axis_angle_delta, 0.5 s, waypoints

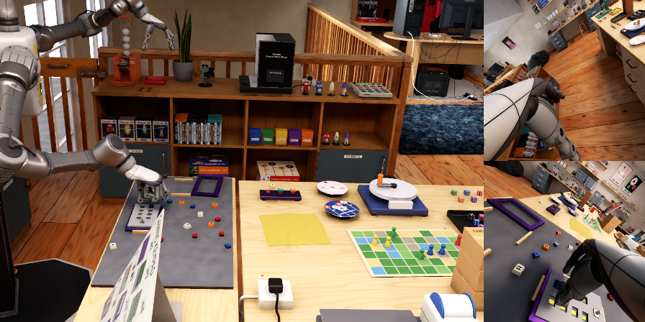R 439 -464 47, 9 0 -100, 91 -41 8, 9, tips 17 34 122, 19 69 124, 7 48 73, -11 45 65. L 618 213 439, 0 0 -100, -100 0 0, 104, tips 9 10 133, 25 -112 135, 6 -113 135, -11 -113 131. Base. Camera 143 -1939 804, 35 86 -37, 93 -37 4

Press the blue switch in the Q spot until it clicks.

right position: 1.1 -0.3 -1.3; rotation: -0.65 -0.76 -0.01 6.5; gripper: 1.0; thumb: 0.0 0.0 0.0; index: 0.0 0.0 0.0; middle: 0.0 -0.1 0.7; ring: 0.0 -0.1 0.5
left position: -0.1 0.1 0.0
base: 0.0 0.0 0.0
